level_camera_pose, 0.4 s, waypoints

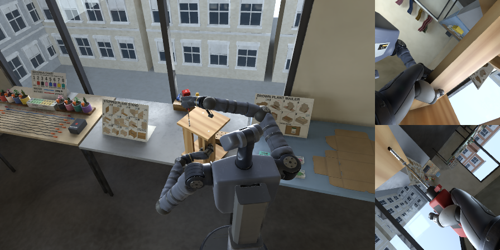R -83 893 1235, -24 10 97, -92 28 -26, 0, tips 24 33 125, 21 47 113, 5 33 94, -8 32 94, -26 43 104. L 51 1224 1125, 56 -25 79, -82 -1 57, 11, tips 16 -32 124, 22 -58 125, 3 -59 125, -12 -58 121, -27 -56 109. Base. Camera 2225, -5 67 74, 100 8 0
R479723559476510597408528474000t500500500i500500500m500500500r500500500l500500500 L513806531556475579418499557011t500500500i500500500m500500500r500500500l500500500 B500500500

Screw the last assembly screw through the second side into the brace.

R479725558476510597407528474000t497520495i498485492m501493483r502493491l510493495 L513806531555475580418500557000t507448463i497528486m501511496r501504498l501502499
